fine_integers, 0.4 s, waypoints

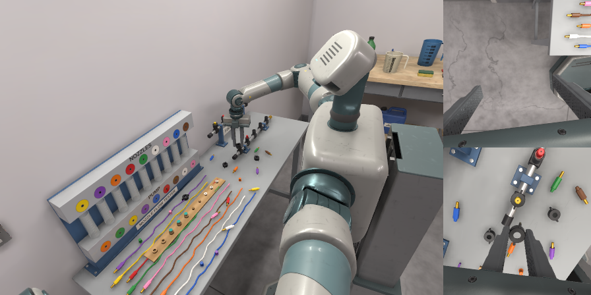R 507 -415 112, 0 0 -100, -99 -16 0, 28. L 397 602 261, 0 0 -100, 0 -100 0, 128. Base. Camera 76 613 876, 38 -73 -57, -91 -40 -9
50654,-41508,11182,23917,-20360,-66,2777,39666,60168,26057,31400,17,-19,12800,0,0,0

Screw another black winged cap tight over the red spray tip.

50912,-53318,11991,22508,-21947,-11,1771,39706,60252,26050,31408,16,-10,12800,-37,-37,0
